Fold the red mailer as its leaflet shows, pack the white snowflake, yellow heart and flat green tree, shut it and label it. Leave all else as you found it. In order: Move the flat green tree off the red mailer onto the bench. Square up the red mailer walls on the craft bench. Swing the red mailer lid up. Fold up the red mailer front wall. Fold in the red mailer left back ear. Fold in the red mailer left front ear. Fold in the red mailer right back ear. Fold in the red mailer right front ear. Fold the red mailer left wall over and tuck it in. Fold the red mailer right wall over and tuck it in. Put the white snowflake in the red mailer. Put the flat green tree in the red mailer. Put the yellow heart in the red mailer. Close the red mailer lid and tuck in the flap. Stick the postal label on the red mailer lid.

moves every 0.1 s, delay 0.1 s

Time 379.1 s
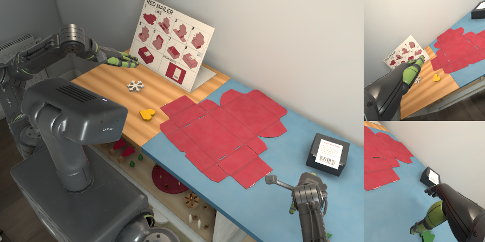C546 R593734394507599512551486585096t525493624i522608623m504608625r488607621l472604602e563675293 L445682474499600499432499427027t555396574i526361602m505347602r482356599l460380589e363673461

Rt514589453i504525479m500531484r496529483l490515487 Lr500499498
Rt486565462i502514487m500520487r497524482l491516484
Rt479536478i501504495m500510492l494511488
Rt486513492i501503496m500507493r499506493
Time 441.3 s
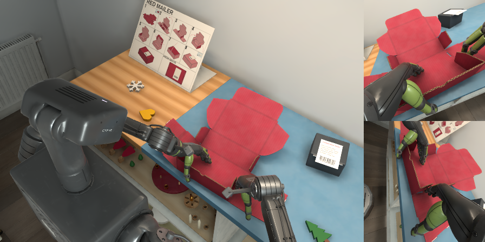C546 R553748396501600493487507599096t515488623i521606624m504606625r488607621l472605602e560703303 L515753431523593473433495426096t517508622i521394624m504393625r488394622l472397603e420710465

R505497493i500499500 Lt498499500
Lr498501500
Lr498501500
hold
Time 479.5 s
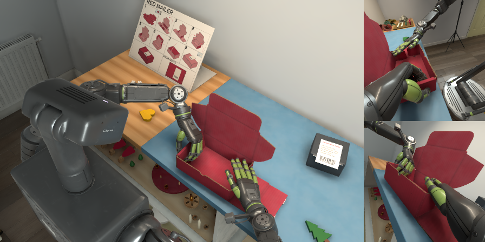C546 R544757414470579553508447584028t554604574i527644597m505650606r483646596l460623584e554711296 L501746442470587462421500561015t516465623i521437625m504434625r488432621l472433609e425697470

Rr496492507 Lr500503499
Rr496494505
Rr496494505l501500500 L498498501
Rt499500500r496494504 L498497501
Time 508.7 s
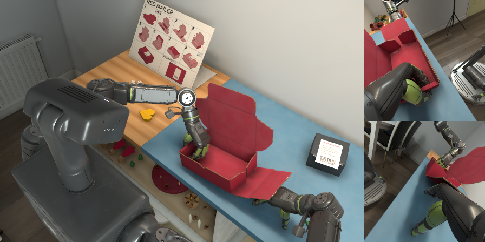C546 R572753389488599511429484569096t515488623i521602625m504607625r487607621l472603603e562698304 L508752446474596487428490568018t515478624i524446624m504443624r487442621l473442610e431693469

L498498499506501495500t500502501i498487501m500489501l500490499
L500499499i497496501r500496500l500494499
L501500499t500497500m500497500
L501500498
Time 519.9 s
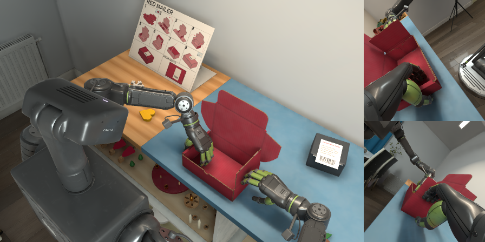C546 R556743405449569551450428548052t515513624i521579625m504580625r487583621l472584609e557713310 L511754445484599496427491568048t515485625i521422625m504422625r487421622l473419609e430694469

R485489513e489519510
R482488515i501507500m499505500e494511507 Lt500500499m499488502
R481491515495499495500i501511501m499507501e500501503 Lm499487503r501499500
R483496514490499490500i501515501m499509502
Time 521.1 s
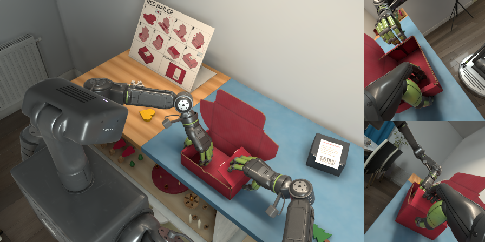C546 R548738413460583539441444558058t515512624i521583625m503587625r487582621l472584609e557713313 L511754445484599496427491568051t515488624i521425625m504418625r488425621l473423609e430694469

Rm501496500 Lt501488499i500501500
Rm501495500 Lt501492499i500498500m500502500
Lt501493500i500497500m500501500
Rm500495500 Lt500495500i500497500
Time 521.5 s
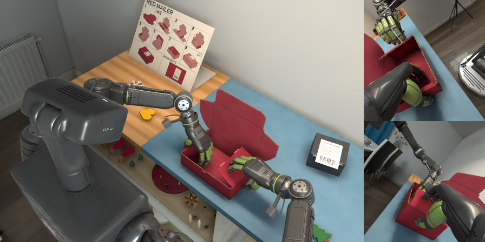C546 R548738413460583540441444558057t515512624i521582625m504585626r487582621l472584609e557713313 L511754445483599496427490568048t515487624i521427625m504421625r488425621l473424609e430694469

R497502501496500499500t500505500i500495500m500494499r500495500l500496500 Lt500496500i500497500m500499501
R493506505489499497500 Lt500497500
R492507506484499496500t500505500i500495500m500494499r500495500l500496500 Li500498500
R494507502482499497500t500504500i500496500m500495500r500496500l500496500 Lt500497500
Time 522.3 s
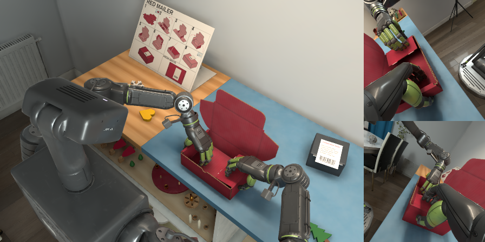C546 R545742414463592516438463569042t515519624i521574625m504578625r487575622l472576609e560709321 L511754445484599496427490568051t515488624i521423625m504421625r488425621l473424609e430694469

Ri500498500l500498500
R499502500495499499500 Lt500494500
R499505499488498499500t500505499i500497500m500496500l500495500 Lt500495500
R499509499484498498500i500498500e504490521
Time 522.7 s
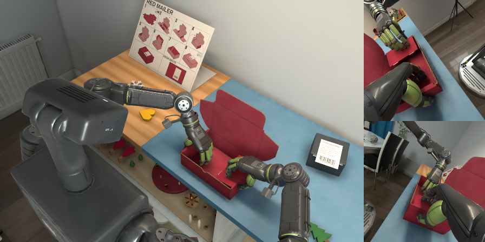C546 R545743414464593511436467570037t515523624i521571625m504577625r487576622l472574609e560708321 L511754445484599496427490568051t515488624i521424625m504421625r488425621l473424609e430694469

R498511499482497498500e502490524 Lt500496500i500499500
R499511498482496498500e500492527
R499510498482495498500t500503500i500498500m500497500
R500508498483495498500
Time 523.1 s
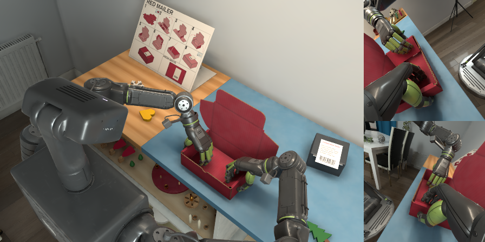C546 R545747413466593485432487572031t515526623i521569625m504574625r487576621l472572609e561704331 L511754445484599496427491568051t515488624i521423625m504421625r488425621l473424609e430694469

R502505498485496499500t500503500i500498500m500498500l500499500 Lt501495500i500501500
R502503498489497500500i500497500m500497500
R502502497494499501500t500502500r500499500
R502501497t500504500i500496500m500497500 Lt500495500
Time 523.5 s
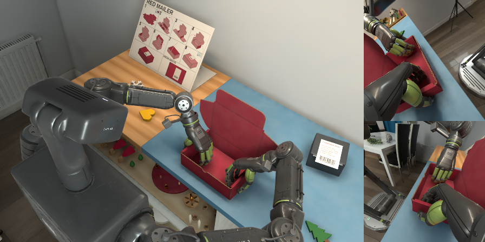C546 R545749412468588465428501569026t515529623i521568625m504571625r487575621l473571609e560702342 L511754445484599496427491568051t515488624i521423625m504421625r488425621l473424609e430694469

Rt500505499i500495499m500497499r500499500
R501500497500500500500t500506499i500494499m500496499r500499500 Lt500496500i500499500
Rt501506498i500493498m500495499r500499500
R500499499t501506498i500493498r500499500 L500499499500500500500
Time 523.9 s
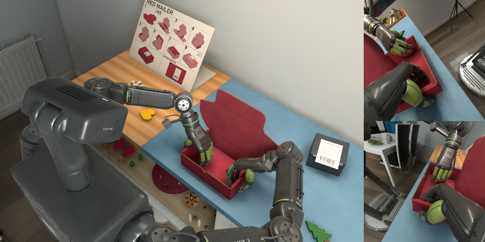C546 R545749412467588465428501570020t515534623i521567625m504570625r487574621l473571609e559702343 L511754445484599496427491568051t515488624i521423625m504421625r488425621l473424609e430694469

Rt501507498i499492498m500495499r500498500l500499500
Rt501509497
Rt501511497r500498500l500499500 Lt500496500i500502500m500501500r500502500l499501500
Rt501512496i500493498m500496499r500498500l500499500
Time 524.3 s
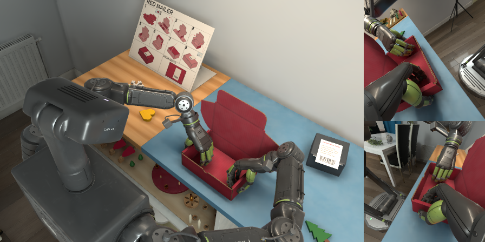C546 R546749411467588464428501570019t516533623i521565625m504568625r487572621l473571609e559702342 L511754445484599496427491568050t515486624i521423625m504420625r488425621l473424609e430694469

Rt501513496i500492498r500498500 Lt500497500i500501500
Rt501515495m500495499r500498500l500499500 Lt500498500l500501500
Rt501516495i500491498r500498500l500499500
Rt502517495r500498499 Lt500499500i500499500
R499499500501500501500t502518493i500490497m500494498r500497499l500499500
R499499499503499503500t502520493i499489497
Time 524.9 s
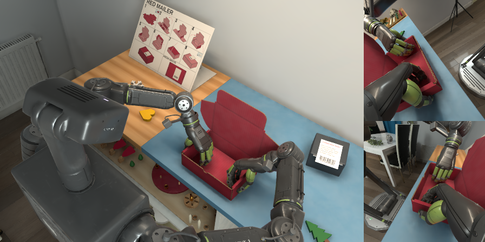C546 R546749411467588465428501570018t515533623i521564625m504568625r487570622l473569609e559702342 L511754445484599496427491568048t515486625i521424625m504421625r488427621l472425609e430694469

R500499498505498505500t502521492i499488496m500493498r500498500l500498500
R500498498506499507500
R500498498507500507500t502522491i500485496m500492498r500498500
R500498499507500506500t502523490i500485495r500498500l500498500
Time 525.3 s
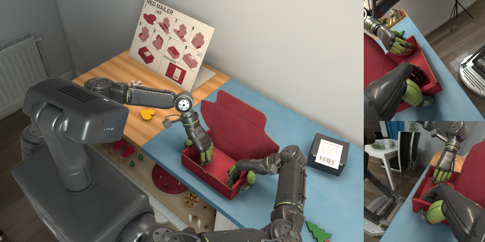C546 R546749411461587470427492568016t516534623i521564625m504567625r487569621l473568609e559704342 L511754445484599496427491568049t515486625i521423625m504421625r488427621l472425609e430694469

R500498499506500507500t501524490i499483494m501492497r500497499
R500498499506500507500
R499498499506500506500i499482493m501491496r500497499l500498500
R499498500505500504500 Lm500499500
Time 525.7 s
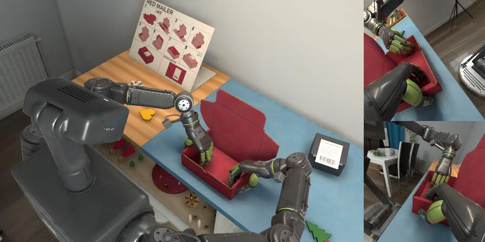C546 R546749411453585478429478567015t517536622i520565626m504566625r487567621l473566609e558706340 L511754445484599496427491568049t515487625i521423625m504421625r488427621l472425609e429694469

R499498500
Rm500493497l500498499
hold
hold
R498498501495500495500
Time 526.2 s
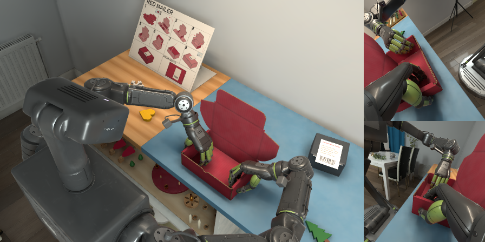C546 R546749411450584481430473566014t517536622i520564626m504565625r487566621l472565609e558707340 L511754445484599496427491568049t515487625i521423625m504421625r488427621l472425609e429694469

R498498502491500491500
R498498501496500495500t499523490i500482494r501499500l500499500
R500498499503501502500
R501498498506501506500
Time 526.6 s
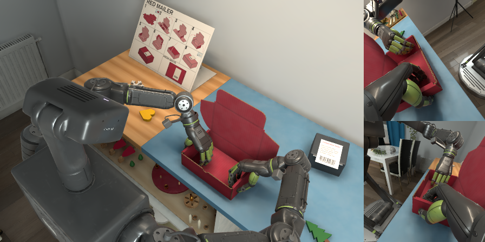C546 R546748411456586475428482567014t516535623i521564625m504565625r488566621l473565609e558705341 L511754445484599496427491568049t515487625i521423625m504421625r488427621l472425609e430694469

R500499498506500507500
R500499498506500507500
R500498499507500507500
R499498499507500507500i499482493r500498500l501499500
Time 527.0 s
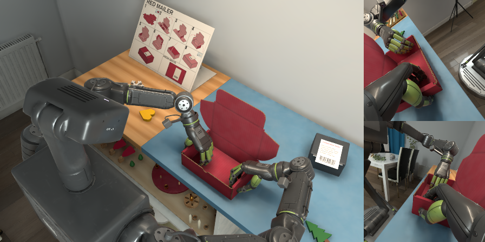C546 R547748411447583484431469565013t517537622i521564626m504565625r488566621l472565609e558708340 L511754445484599496427491568049t515487625i521423625m504421625r488427621l472425609e430694469

R499498499506500507500
R499499499504500505500
Rt498520492i500481493r500498500l500499500
hold
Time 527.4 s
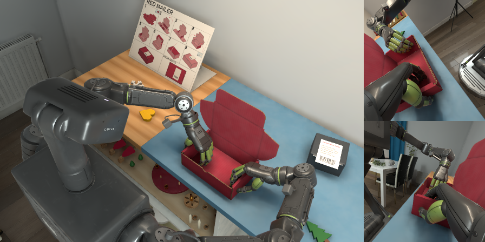C546 R547748411441580489434459563011t517538622i521564626m504564624r488564621l473564609e557710340 L511754445484599496427491568049t515487625i521423625m504421625r488427621l472425609e429694469

hold
Rt497520492r500498500
hold
hold
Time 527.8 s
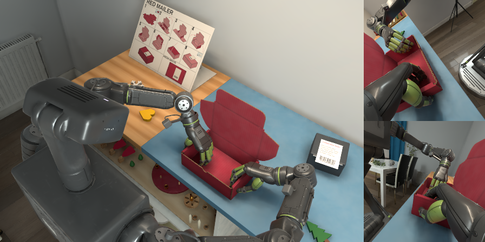C546 R547748411441580489434459563011t517538622i522564626m504563624r488563621l473564609e557710340 L511754445484599496427491568049t515487625i521423625m504421625r488427621l472425609e429694469

R498497501496500496500e503493503
R497498502491500491500m500496499r500498499l500499500
R496498502489500488500
R496499501488500487500
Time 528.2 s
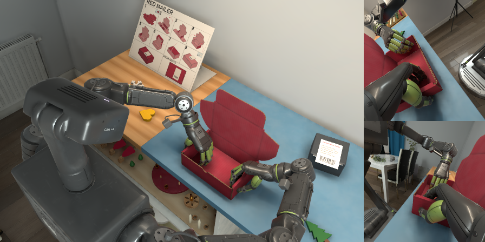C546 R547748411448584482430471566011t516537622i522562625m504563624r488562621l473563609e558708340 L511754445484599496427491568049t515487625i521423625m504421625r488427621l472425609e429694469

R496499501487500486500t498522490i498484494
R496499501487500486500
R498498501491500491500
R499499500496500496500
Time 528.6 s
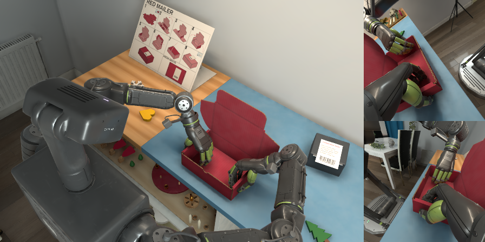C546 R546748411466588466427498568011t513535623i521560625m504562624r488563621l473563609e559703342 L511754445484599496427491568049t515486625i521423625m504421625r488427621l472425609e430694469

Rt501525489i500488495m500498500r500499500
hold
hold
hold
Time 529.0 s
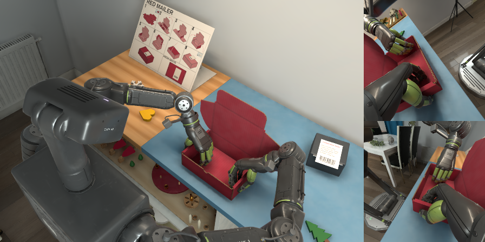C546 R546748411467588465427500569011t513535623i521560624m504562624r488563621l473563609e559702343 L511754445484599496427491568049t515486625i521423625m504421625r488427621l472425609e430694469

Rt503525489l499499500
hold
R498499499
R498499498
hold
Rt503528488i499486495m500495499l500498500
hold
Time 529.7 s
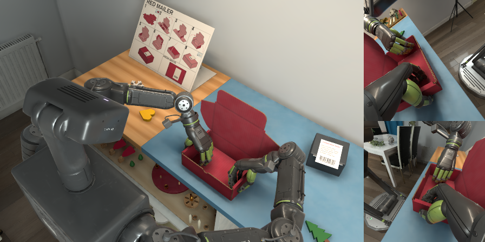C546 R546748411467588465427500569011t514535623i521560624m504562624r488563621l472562609e559702342 L511754445484599496427491568049t515486625i521423625m504420625r488427621l472425609e430694469

hold
R498502500499500498500
R498506500499500497500
R498507500
R498506500501500502500t504528487m500496499
R499505499502500505500
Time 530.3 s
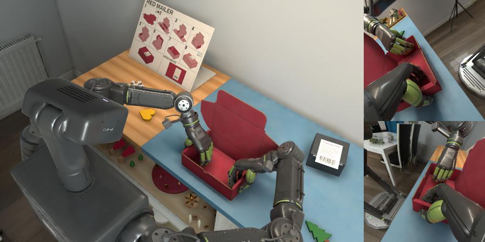C546 R546749411469588465427501569011t514535624i521559624m504562624r488563621l473562609e559702342 L511754445484599496427491568049t515486625i521423625m504420625r488427621l472425609e430694469

R499505499503500505500
R499504499503500504500e499502499
R498503499503500504500
R498502499504500504500
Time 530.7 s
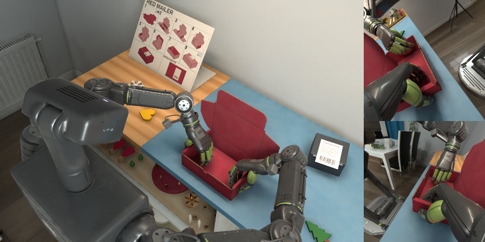C546 R546749411462587469427493568011t515535623i521560625m504562624r488563621l473562609e559703342 L511754445484599496427491568049t515486625i521423625m504421625r488427621l472425609e430694469

R498502499504500505500
R498501499504500505500
R498501500504500504500
R498500500505500504500
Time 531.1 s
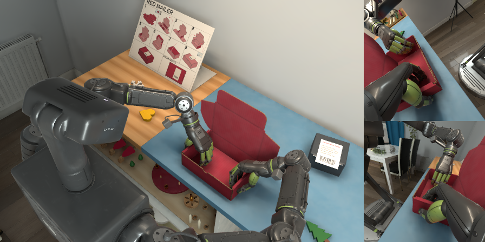C546 R547749411456586474428484567010t516536623i521561625m504562625r488563621l473562609e559705341 L511754445484599496427491568049t515486625i521423625m504421625r488427621l472425609e430694469

R498499500505500505500i499483494r500498499l500498500
R498499500504500505500
R498498500504500505500
R498498500504500503500
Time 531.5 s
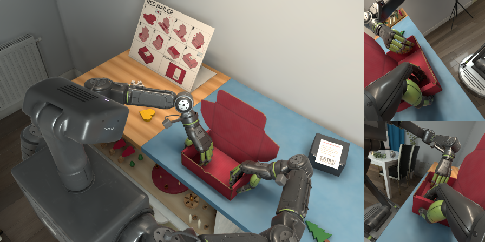C546 R546749411451585479429475566010t516537623i522562626m504562625r488562621l473561609e558707340 L511754445484599496427491568049t515486625i521423625m504421625r488427621l472425609e430694469

Rt501525489r500499500l500498499
R498497500
hold
Rt500524489i498481493l501499500
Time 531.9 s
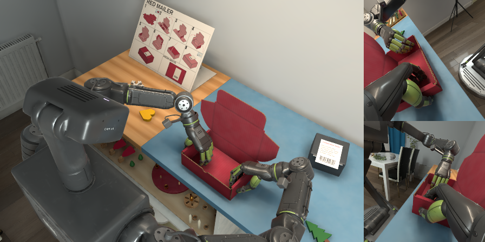C546 R546749411449584482430471565009t516538622i522562626m504562625r488562621l472560609e558707339 L511754445484599496427491568050t515487625i521423625m504421625r488427621l472425609e429694469

hold
R498499501496500496500
R497500502491500491500
R496500502488500487500
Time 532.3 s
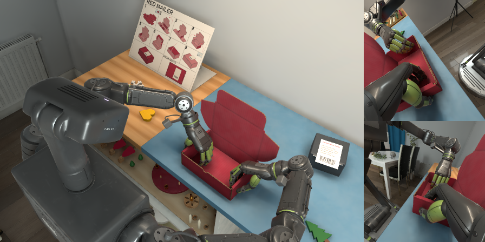C546 R546749410452585478429477566009t515538622i520562626m504562625r488562621l473561609e558707340 L511754445484599496427491568050t515487625i521423625m504421625r488427621l472425609e429694469

R496501502487501486500
R497501501491501489500
R499502500496500495500t502526488i500485494m501496499
R500502499
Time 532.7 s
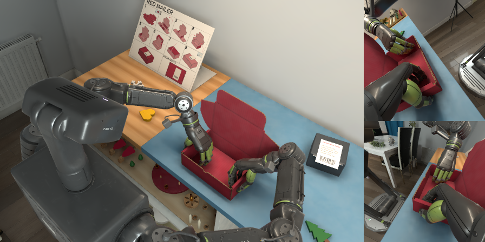C546 R546748411467588466427499568010t514536623i520559625m504561624r488562621l473561609e559703342 L511754445484599496427491568050t515487624i521423625m504421625r488427621l472425609e430694469

hold
hold
R500507499503500497500
R500513499506500494500t503527487m500497499l499499500e502502489
R500518499507501492500t504526488i500485494m500494497r500498500
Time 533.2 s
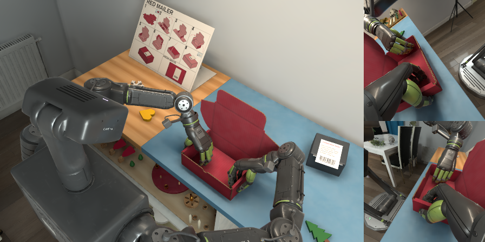C546 R546749411468589467427499568009t515536623i520559625m505561624r488562621l473561609e559703342 L511754445484599496427491568050t514487624i521423625m504421625r488427621l472425609e430694469

R500521499506501493500 Lt501498500i500498500r500494500l500494500
R501517498503500496500l500498499 Lm500501500
R502513498501500499500
R502511497502501501500 Lt502497500l500498500
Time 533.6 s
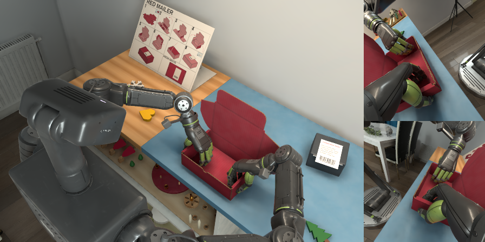C546 R546750412475594476426498568010t518536623i521560625m505561624r488562621l473560609e560702337 L511754445484599496427491568050t514487624i521422625m504421625r488423621l472421609e430694469

R502511497503501502500
R502510497503501503500
R502510498503501503500 Lt501497500
R501510498503501503500 Lt501496500
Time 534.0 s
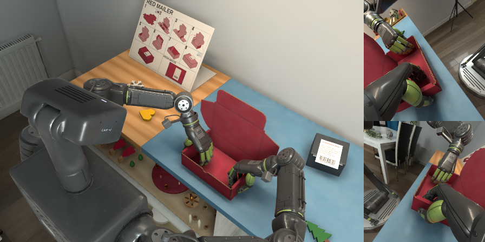C546 R547750411471594480427492568009t519537622i521560625m505561624r488562621l473560609e560704336 L511754445484599496427491568050t515487624i521422625m504422625r488421621l472419609e430694469

R501509498503501503500
R501509498503501503500
R501508498503501503500
R501508498503501503500
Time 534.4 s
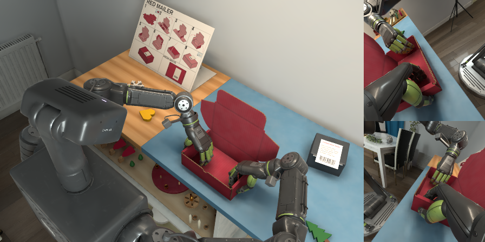C546 R547750411466593485427485567009t519538622i521561625m505562624r488562621l473561609e560705334 L511754445484599496427491568050t515486625i521422625m504422625r488421621l472419609e430694469

R501507498503501503500 Lt500496499
R501507498503501503500t500523490r500497499l500499500
R500506499503501503500
R500506499 Lt500495500m500499500
